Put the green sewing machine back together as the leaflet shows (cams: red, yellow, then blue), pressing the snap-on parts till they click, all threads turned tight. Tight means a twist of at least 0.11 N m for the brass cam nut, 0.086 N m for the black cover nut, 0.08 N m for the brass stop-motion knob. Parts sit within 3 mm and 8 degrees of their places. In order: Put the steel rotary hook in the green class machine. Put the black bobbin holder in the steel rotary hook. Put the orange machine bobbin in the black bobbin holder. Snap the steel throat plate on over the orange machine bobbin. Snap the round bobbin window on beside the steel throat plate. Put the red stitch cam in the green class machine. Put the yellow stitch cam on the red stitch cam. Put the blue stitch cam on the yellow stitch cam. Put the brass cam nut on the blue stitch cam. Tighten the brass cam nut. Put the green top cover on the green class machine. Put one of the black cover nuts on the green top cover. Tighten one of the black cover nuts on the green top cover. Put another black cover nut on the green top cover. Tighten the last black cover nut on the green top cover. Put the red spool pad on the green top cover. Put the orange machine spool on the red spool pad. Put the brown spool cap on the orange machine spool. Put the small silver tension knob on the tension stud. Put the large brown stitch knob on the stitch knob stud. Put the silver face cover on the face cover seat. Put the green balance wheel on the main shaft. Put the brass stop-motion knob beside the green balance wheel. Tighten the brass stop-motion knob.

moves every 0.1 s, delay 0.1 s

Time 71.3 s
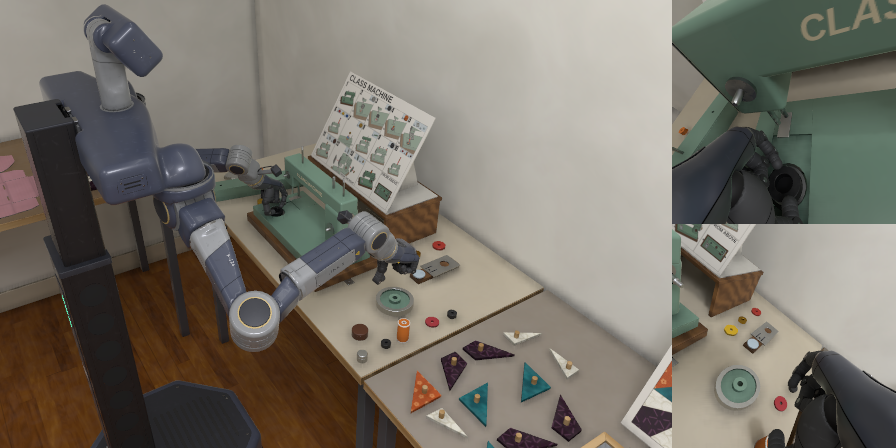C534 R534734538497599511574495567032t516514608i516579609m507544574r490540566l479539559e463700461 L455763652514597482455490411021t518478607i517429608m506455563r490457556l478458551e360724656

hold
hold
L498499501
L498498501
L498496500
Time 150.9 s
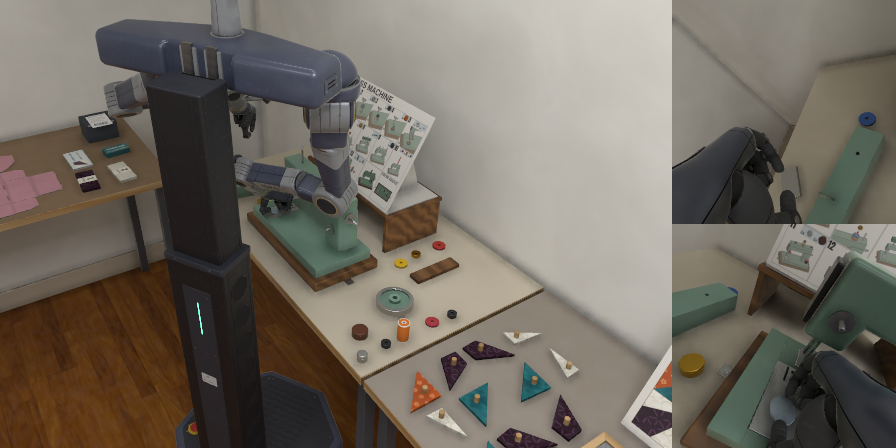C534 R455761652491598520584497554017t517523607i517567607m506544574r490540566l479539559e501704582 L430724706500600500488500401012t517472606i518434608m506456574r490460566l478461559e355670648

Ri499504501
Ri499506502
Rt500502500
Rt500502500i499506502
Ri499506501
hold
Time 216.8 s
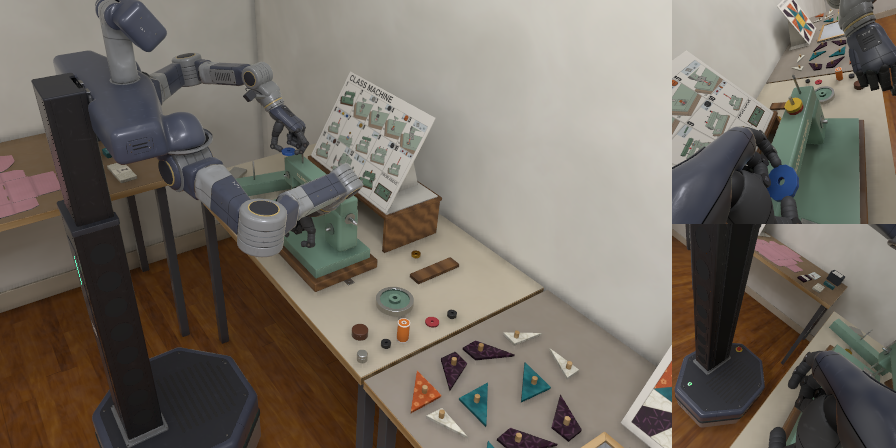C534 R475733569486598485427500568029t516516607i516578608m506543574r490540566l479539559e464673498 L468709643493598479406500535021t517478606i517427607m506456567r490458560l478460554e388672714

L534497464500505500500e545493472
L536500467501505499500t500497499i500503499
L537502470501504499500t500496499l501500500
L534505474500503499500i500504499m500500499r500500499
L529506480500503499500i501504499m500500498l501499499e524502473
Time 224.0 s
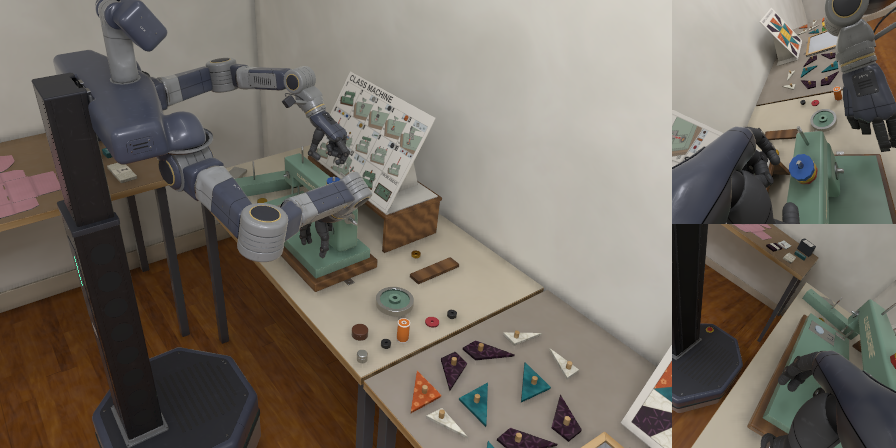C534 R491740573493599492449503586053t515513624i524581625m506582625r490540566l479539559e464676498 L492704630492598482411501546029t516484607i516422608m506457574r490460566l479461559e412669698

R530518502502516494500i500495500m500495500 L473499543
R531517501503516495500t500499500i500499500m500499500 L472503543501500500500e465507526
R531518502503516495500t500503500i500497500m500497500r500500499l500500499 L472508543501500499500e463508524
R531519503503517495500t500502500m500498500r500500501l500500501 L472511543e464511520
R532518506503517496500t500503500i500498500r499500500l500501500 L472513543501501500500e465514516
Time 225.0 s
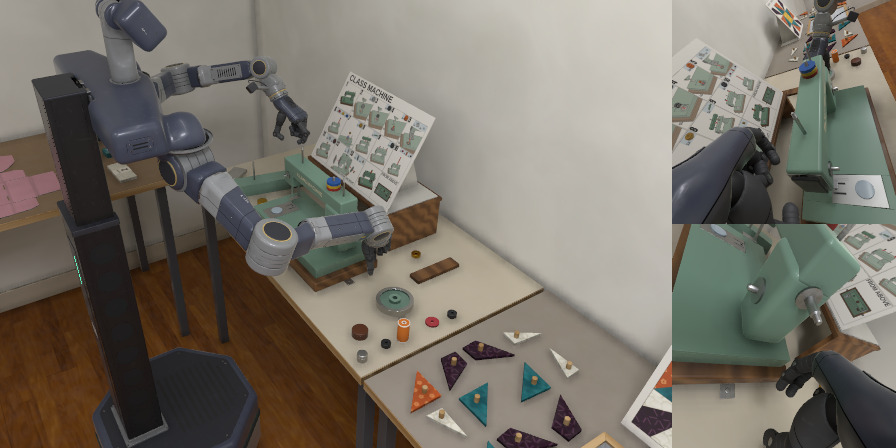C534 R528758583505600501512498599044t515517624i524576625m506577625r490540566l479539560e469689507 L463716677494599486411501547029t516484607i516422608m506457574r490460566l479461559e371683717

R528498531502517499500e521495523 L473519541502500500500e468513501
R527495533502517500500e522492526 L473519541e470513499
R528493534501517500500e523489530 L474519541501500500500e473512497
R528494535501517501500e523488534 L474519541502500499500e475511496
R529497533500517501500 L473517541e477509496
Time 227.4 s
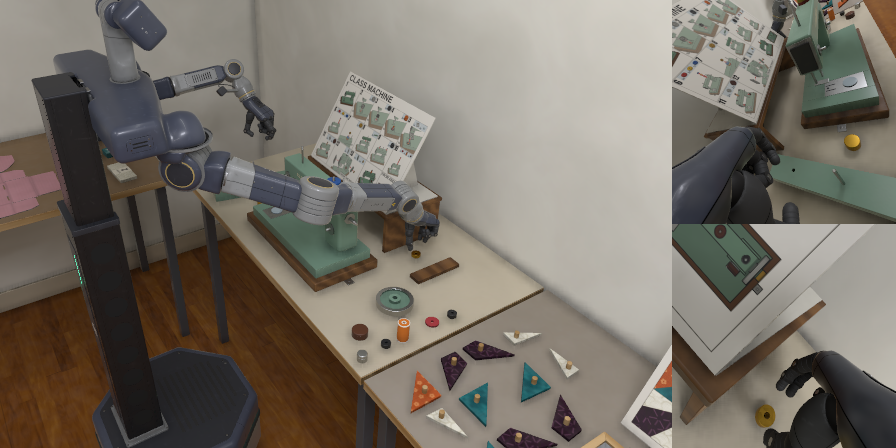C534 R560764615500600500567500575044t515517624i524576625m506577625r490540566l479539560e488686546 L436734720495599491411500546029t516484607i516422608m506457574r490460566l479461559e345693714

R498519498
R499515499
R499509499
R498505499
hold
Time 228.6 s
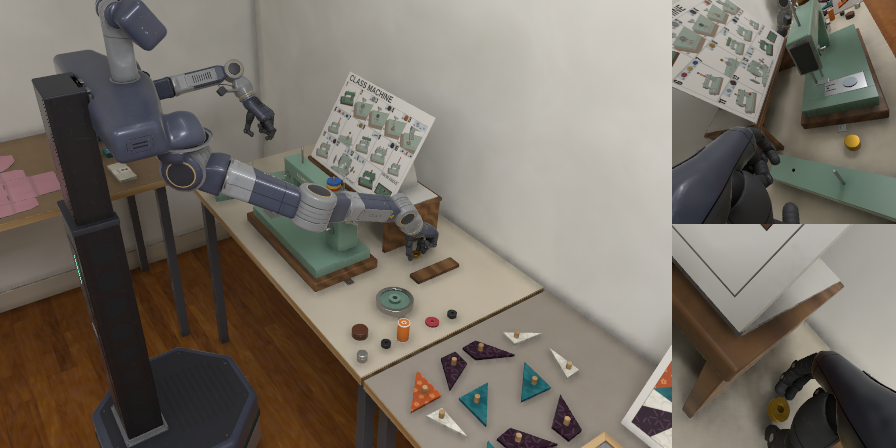C534 R560773614500600500567500575035t515522624i524571625m506572625r490540566l479539560e487693549 L436734720495599491411500546029t516484607i516422608m506457574r490460566l479461559e345693714

Rt500502500i500498500m500498500r499500500
Rt501505499i500497499m500497499r500500499
Rt501511498i499494500m500495499r500500497l500501498
Rt500505500i500495500m500494500r500500501l500500501
Rt500499501i500501501m500501501r500500501l500500501
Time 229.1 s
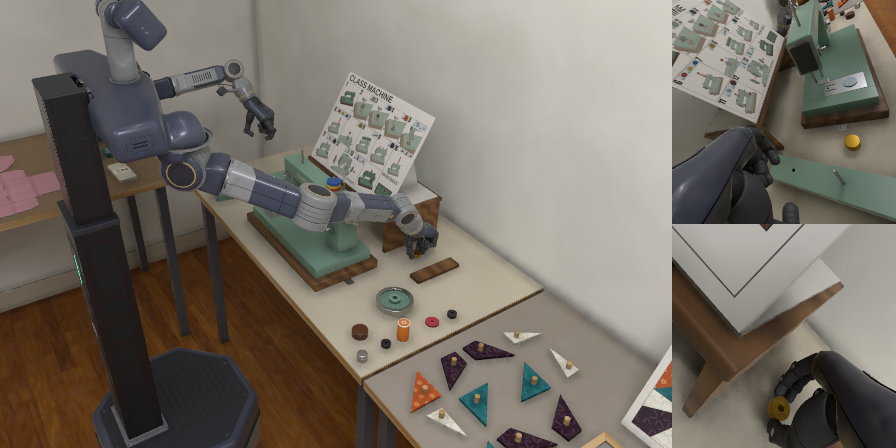C534 R560773614500600500567500575023t516529623i523567625m506567624r490540564l478539558e487693549 L436734720495599491411500546029t516484607i516422608m506457574r490460566l479461559e345693714

Rt500504499i500499499m500499499r499500500l501500500
Rt501514496i499496498m500496498r500500497l501500497
Rt501517495i499493498m500493497
Rt501516495i499491498m500491497r500500497l501500497
Rr500500497l501501498
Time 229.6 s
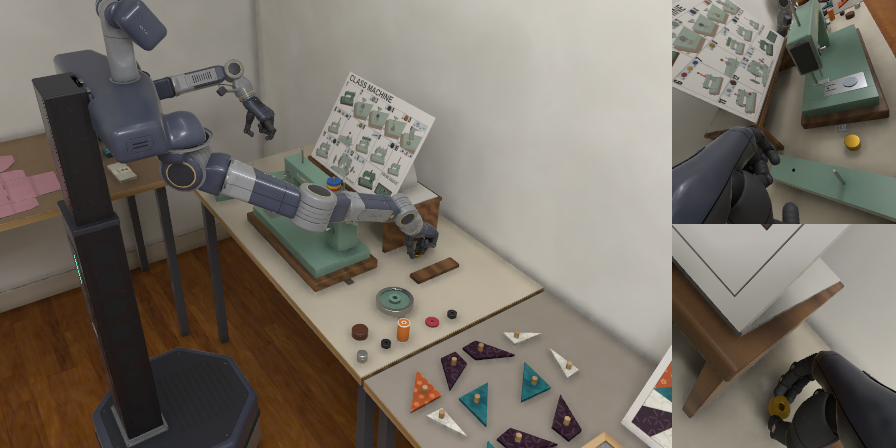C534 R560773614500600500567500575020t516531623i524567625m506567624r490540563l479539557e487693549 L436734720495599491411500546029t516484607i516422608m506457574r490460566l479461559e345693714

Ri499490498l501501498
Rr500500497l500500498
Rl500500498
hold
R498497499r500501498l500501498
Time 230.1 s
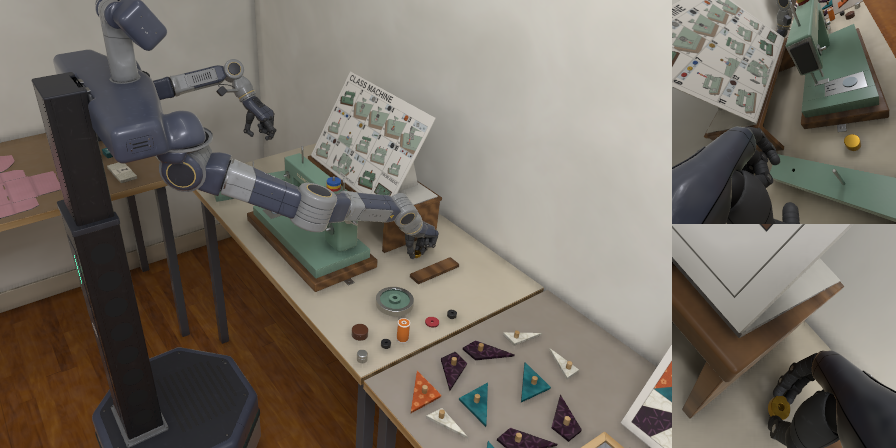C534 R560773614500600500567500574020t515531623i524565625m507566624r490540559l479540553e487693549 L436734720495599491411500546029t516484607i516422608m506457574r490460566l479461559e345693714

R498494499
R499488499500498500500
R499481498500496500500r500501498l500501499
R499474498500492500500e502487494
R498469497500488500500
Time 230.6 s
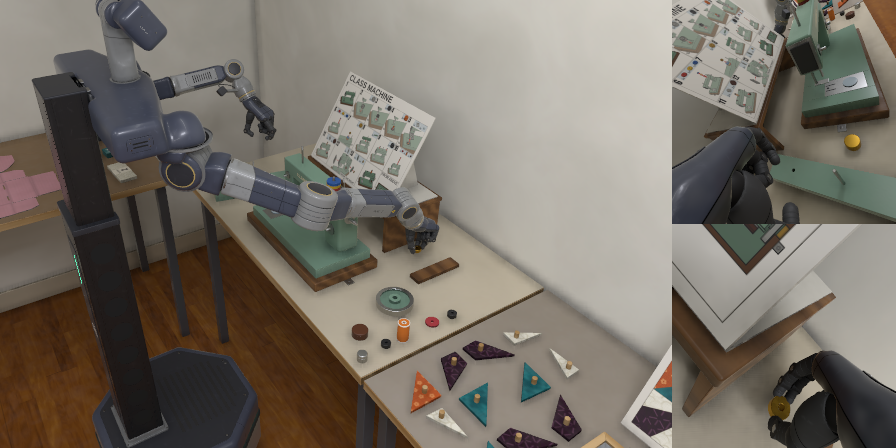C534 R560765614500600499561500579020t515531623i524565625m507566624r490541556l478541551e488689546 L436735720495599491411500546029t516484607i516422608m506457574r490460566l479461559e345693714

R497467496500485500500r499502499
R495466496500483500500
R493467497500482500500
R491467497501482501500
R489468497500482501500e503486502 L499500499
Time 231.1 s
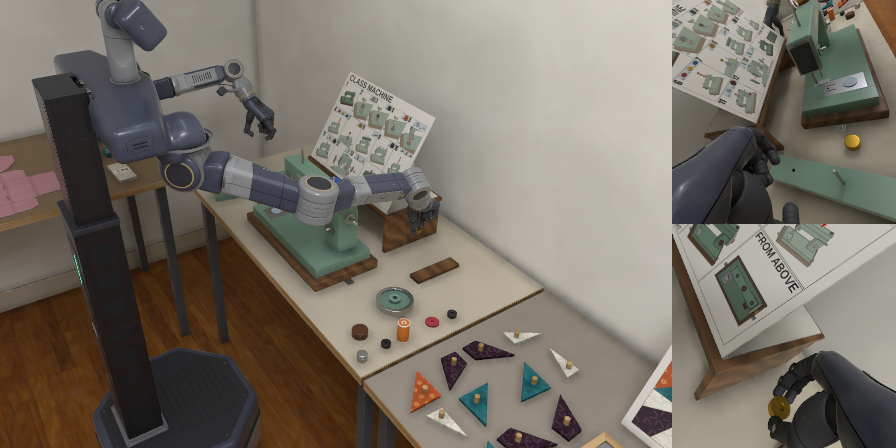C534 R557747613500600500533500594020t515531623i524565625m507566624r490543556l478542551e489684543 L436734720495599491411500546029t516484607i516422608m506457574r490460566l479461559e345693714

R487469497500482500500e503485501
R485469498500482500500e502486501
R483470499500482501500
R481472499500482501500
R479473500500482500500
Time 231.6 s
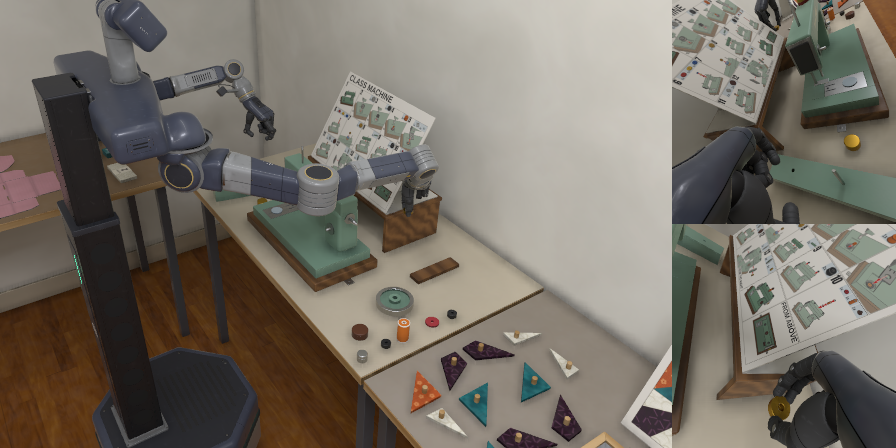C534 R549731612500600500499500600020t515531623i524565625m507566624r490543556l478542551e489676541 L436735720495599491411500546029t516484607i516422608m506457574r490460566l479461559e345694714

R478474500500482500500
R476475500500482501500
R475476501500482501500
R474477502500482500500e501487503 Le502500500
R473479502500482500500
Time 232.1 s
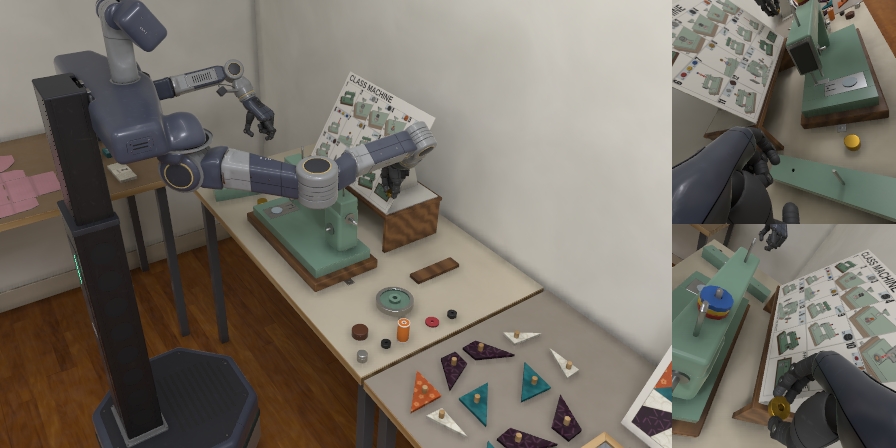C534 R537719613500600500468500595020t515531623i524565625m507566624r490543556l478542551e490672541 L436735720495599491411500546029t516484607i516422608m506457574r490460566l479461559e345693714

R472481501500482500500
R471482502500482501500
R471483503499482501500
R470485504499482500500
R469487504500482500500t502516495i498491497m499492498e501493505
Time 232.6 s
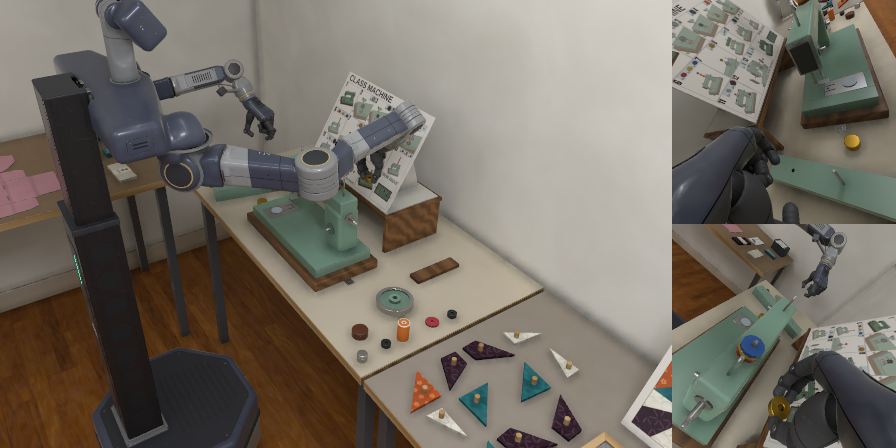C534 R520708615501600500435501576020t515531623i524565625m507566624r490543556l478542551e490666541 L436735720495599491411500546029t516484607i516422608m506457574r490460566l479461559e345694714

R468489503500482501500e500493504
R467492503500482501500
R469495504500484500500
R472499504500486500500
R478502503500490501500
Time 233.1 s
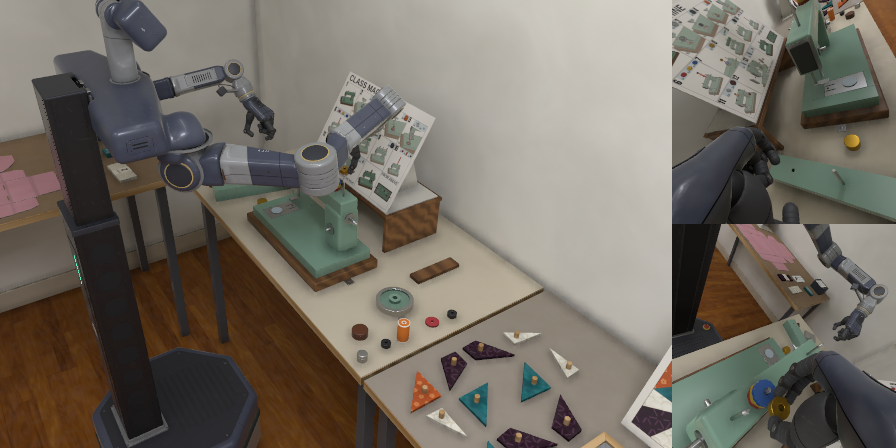C534 R504705617501600500414501551020t516531623i523565625m506565625r490543556l478542551e490665542 L436735720495599491411500546029t516484607i516422608m506457574r490460566l479461559e345694714

R485504502500494501500
R491503500500497500500
R496501499
hold
hold
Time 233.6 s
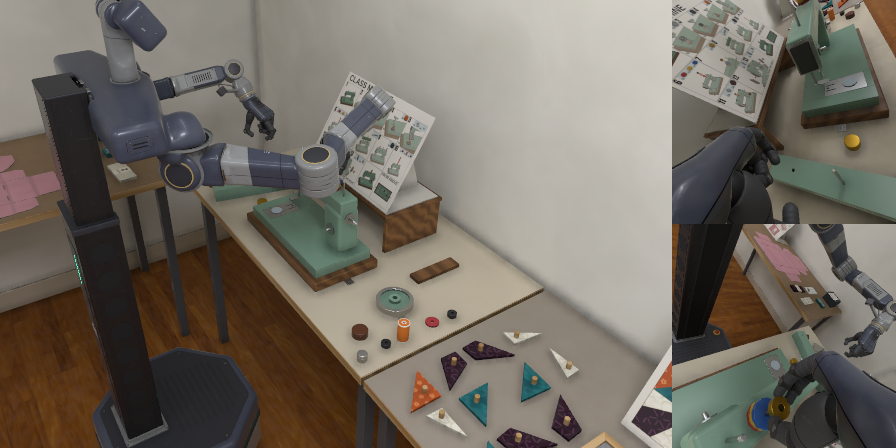C534 R499706618501600500411501546020t516531623i523565625m506565625r490543556l478542551e490666543 L436735720495599491411500546029t516484607i516422608m506457574r490460566l479461559e345694714

R499501499500500501500
R499503498
R500504498e500499501
R500505497
R499505498
R499505499
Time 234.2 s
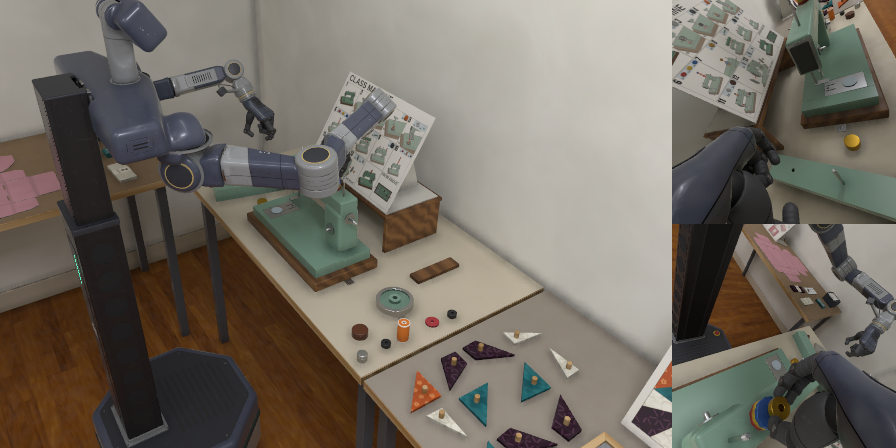C534 R500708617500600500411500546020t516531623i523565625m506565625r490543556l478542551e490666542 L436735720495599491411500546029t516484607i516422608m506457574r490460566l479461559e345694714

R499503499
R499502499
hold
hold
R499501499500523500500t501515496i499492498
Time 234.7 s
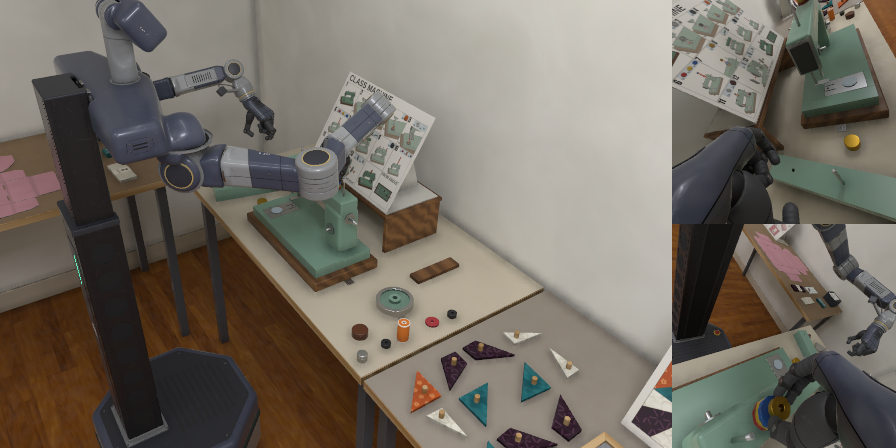C534 R499709617500600500411500546020t516530624i523565625m506565625r490543556l478542551e490667542 L436735720495599491411500546029t516484607i516422608m506457574r490460566l479461559e345694714

R500501499500546500500t501513496i499493498m500493498e488500456
R500500498500554500500t500513496m500495498
R500500498500555500500t500512496e481485457
R500500499501550500500t500511497i499493498
R500500499501545500500
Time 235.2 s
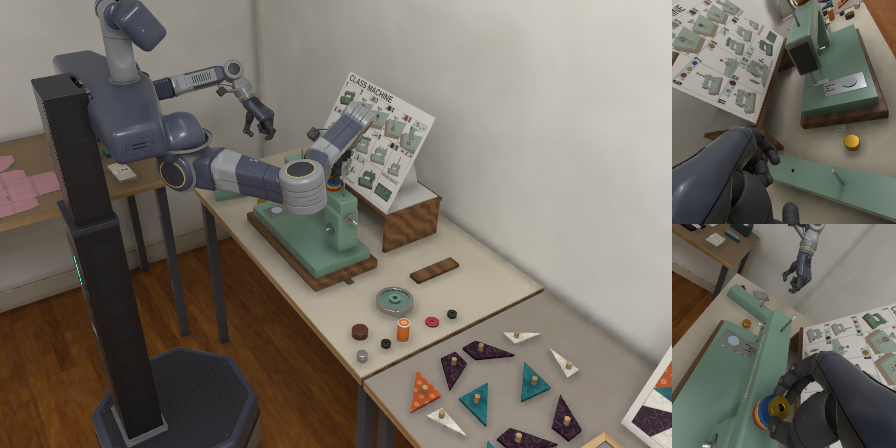C534 R499710617499600499483501599020t515530623i524565625m506565625r490543556l478542551e481662520 L436735720495599491411500546029t516484607i516422608m506457574r490460566l479461559e345694714

R500500499501535500500t500506499i499496499m500497499
R500500499500518499500t500501500i499500500m500500501
Rt500499500i500502500m500502500
Rt500498500i500503500m500503500
R500500499501490500500t500498500i500503500m500503500e505517503
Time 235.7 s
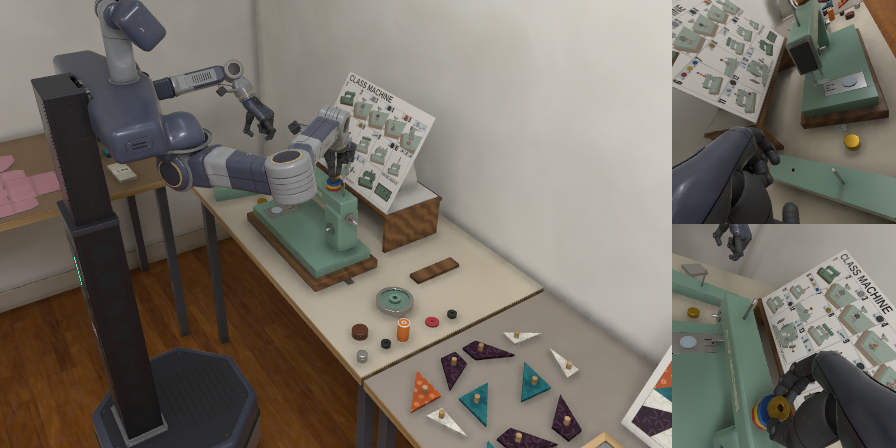C534 R499710617500600499516501599024t515528624i524567625m506567625r490543556l478542551e478655516 L436735720495599491411500546029t516484607i516422608m506457574r490460566l479461559e345694714

R500500499501472500500m500502500
R499500499500457500500
R499500500500450500500t500498500m500501500r500499502l500500502e520525535 Le501500500
R499500500500446500500t500498500l500500503
R498499500500445500500e519506551
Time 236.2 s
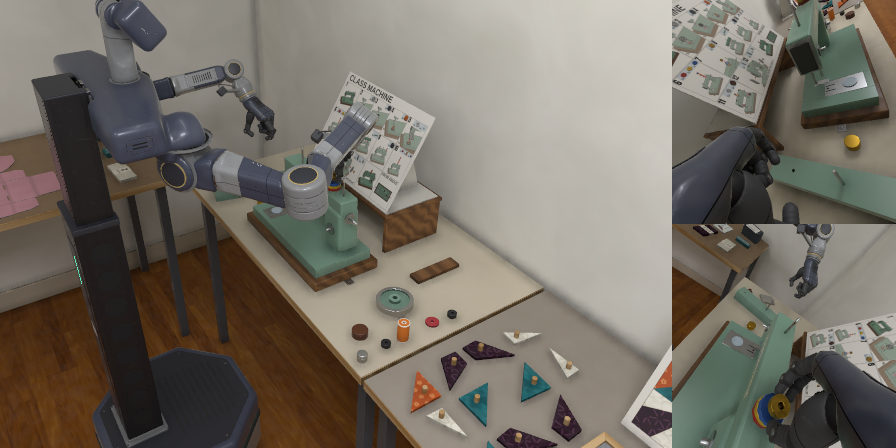C534 R500710617500600500442500581029t515526624i524570625m506569625r490542557l478542553e486670529 L436735720495599491411500546029t516484607i516422608m506457574r490460566l479461559e345693714

R498499500500445500500t500504500i500496500m501496500r500498509l501497507
R499499499500445500500t500504500e511493557 Le502501500
R499499499499451500500i500496500m500496500e506485551
R499498499499472500500t499500500i500501500m499500500r500500502e502485530
R499499499500497500500t500505499i500499500m500498499r500500499l500501499
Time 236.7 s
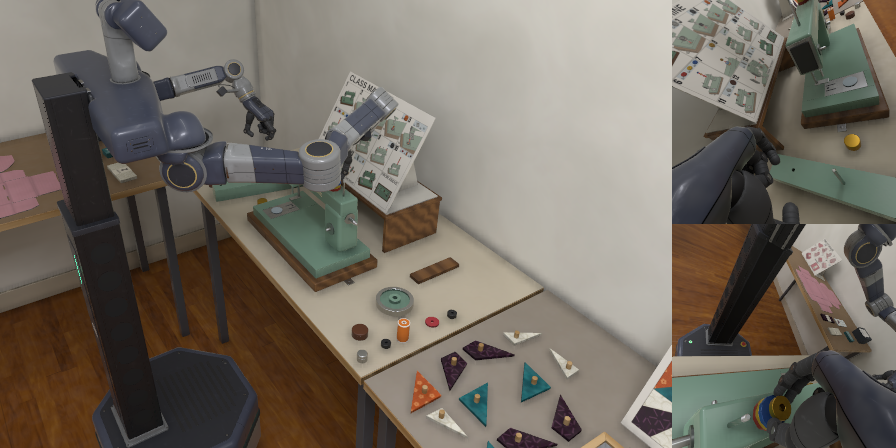C534 R499710617499600500400499509023t515528624i524566625m506566625r490540566l479539560e491667551 L436735720495599491411500546029t516484607i516422608m506457574r490460566l479461559e345694714

R499500498500524499500t501511497i499496499m500496498r500500497l501500497e498497478
R499500497499544499500t501510497l501501497
R499499497499553500500t501508498i499497499m500497499r500500497
R499499498500555500500t502508498i500496499m500496499r500500497l501501497
R499499499500555500500t503509498i500495499e483495452
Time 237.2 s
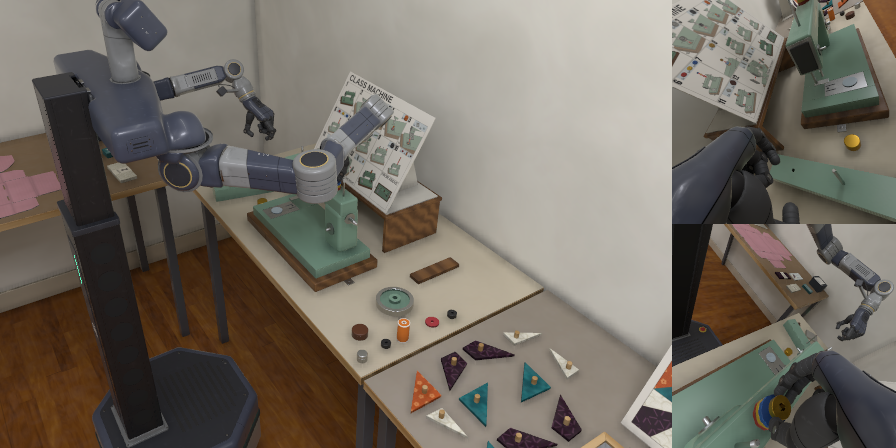C534 R500710617500600499433500574021t514530623i523567625m506566625r490540562l479540556e487667532 L436735720495599491411500546029t516484607i516422608m506457574r490460566l479461559e345694714

R499499499501554500500t503510497m500495498r500500497 Le502496502
R499499499501550500500t502511497i499493498m500493498r500501497l500500498
R499499499501545500500l500500498
R499499500501533500500t501506499i499496499m500497499r500500499l500500499
R499499500501516499500t499500500i500501500m500501500r500499502l500500501
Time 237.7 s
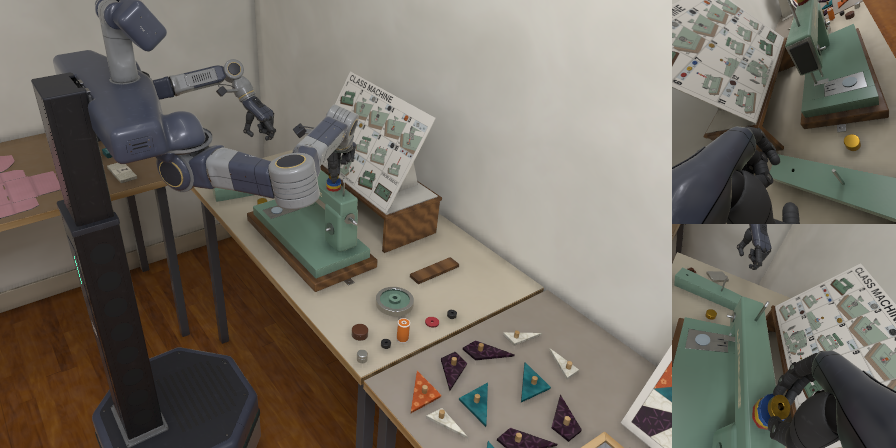C534 R499710617499600500508500600020t515530624i524566625m506565625r490541559l479540553e479657517 L436735720495599491411500546029t516484607i516422608m506457574r490460566l479461559e345693714

R500499500500505499500t500499500i500502500m500502500
R500499499t500498500i500504500m500504500
R499499499500488500500e506521502
R499499499500469500500t500499500m500502500
R500500499500456500500t500498500m500501500r500500502l501500502
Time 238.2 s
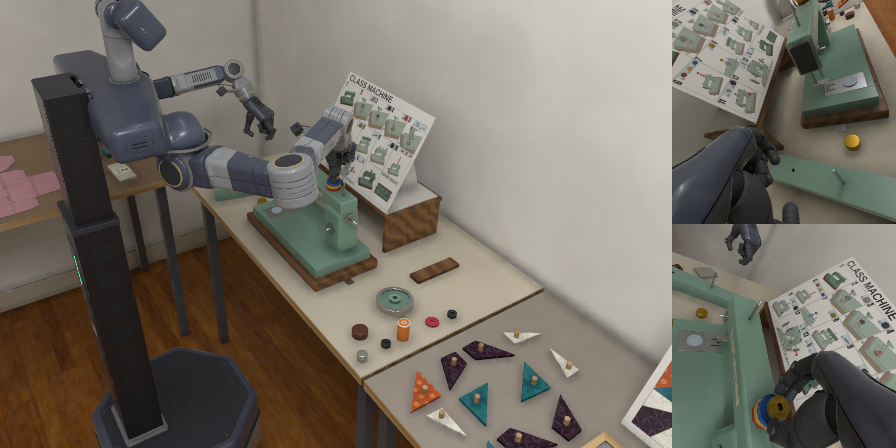C534 R499710617500600500494500600027t515527624i524570625m506569625r490540561l478540554e480662518 L436734720495599491411500546029t516484607i516422608m506457574r490460566l479461559e345693714

R500500500500450500500t500497500r500501503l501499503e519525535 Le500500500
R499500500500446500500r500501503
R498499500500445500500t500498500m500501500r500500503l500499502e519505551
R498499500500445500500t500504500i500496500m500496500r500500503l500500503
R499499499500445500500t500504500e511493557 Le502500501
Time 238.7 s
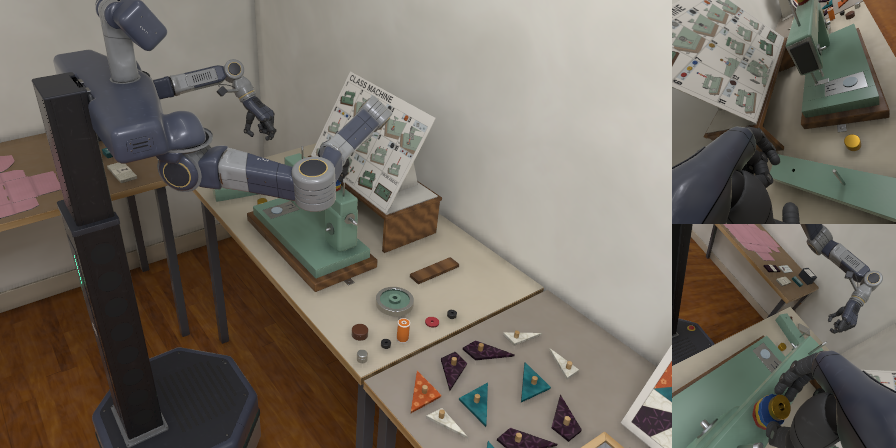C534 R500710617500600500418499558030t515524624i524570625m506570625r490540564l479539558e488670535 L436734720495599491411500546029t516484607i516422608m506457574r490460566l479461559e345693714

R499500499500453500500i500496500e506485549
R499499499499474500500t500499500i500501500m500501500
R499499498499499499500t501504499i499499499m500499499r500500499l500500499e500493503
R500500498499527499500t501509498i499497499m500496499r500500497l500500497e498497477
R500500497500546500500t501512497i499495499m500495498l501500497
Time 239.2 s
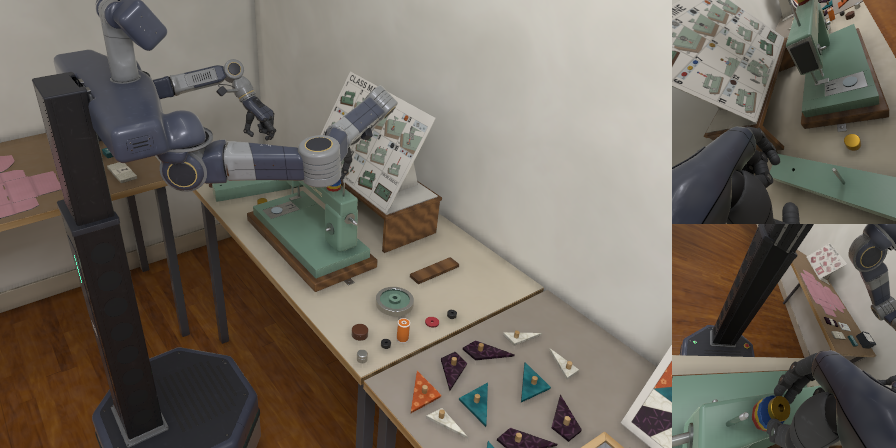C534 R499710617500600500401500516024t515528624i523567625m506567624r490540566l479539559e491665552 L436734721495599491411500546029t516484607i516422608m506457574r490460566l479461559e345692714

R499499498500553500500t501511497i499495499r500500497
R499499499500555500500m500495498r500500497l501501498
R500499499500555500500t502511498i499494499m499494499l501500498e482492451
R499499499501554500500r500500497l500500498
R499499499501549499500r500500497l500500498e481476468
